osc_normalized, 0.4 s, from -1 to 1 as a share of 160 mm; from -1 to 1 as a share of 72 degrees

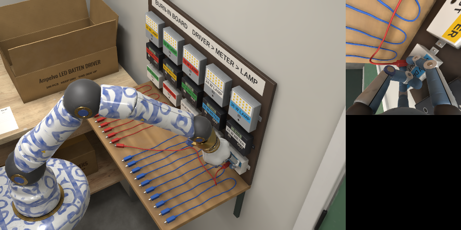R 620 -235 70, 48 -2 -88, 87 -3 48, 25, tips 0 28 101, 12 9 146, -17 9 146. Base. Camera 25 -831 1053, 40 61 -68, 85 -53 2

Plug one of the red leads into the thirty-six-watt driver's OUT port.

[-0.107, 0.013, 0.131, 0.131, 0.010, -0.221, 0.55, 0.000, 0.000, 0.000, 0.017, -0.029, -0.015, 0.000, 0.000, 0.000, 0.000, 0.000, 0.000]
